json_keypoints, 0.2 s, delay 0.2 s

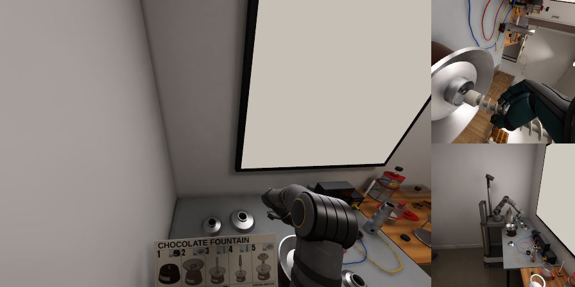R 278 -206 199, -85 -2 -52, 2 -100 0, 22, tips 12 22 104, 18 56 105, 4 56 105. Base. Camera 31 153 784, 88 -5 -47, -6 -100 0
{"arm": {"points": [380.5, -204.3, 261.3, 277.6, -185.5, 199.0, 278.3, -227.0, 199.0], "thumb": [12.4, 21.9, 104.4], "index": [18.2, 55.9, 105.2], "middle": [3.5, 56.2, 105.2]}, "base": [0.0, 0.0, 0.000]}

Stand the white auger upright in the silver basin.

{"arm": {"points": [380.5, -204.1, 251.7, 279.1, -192.5, 187.2, 279.5, -219.4, 187.5], "thumb": [13.6, 37.0, 99.7], "index": [17.5, 45.4, 102.2], "middle": [3.7, 50.5, 103.2]}, "base": [0.1, 0.1, 0.000]}
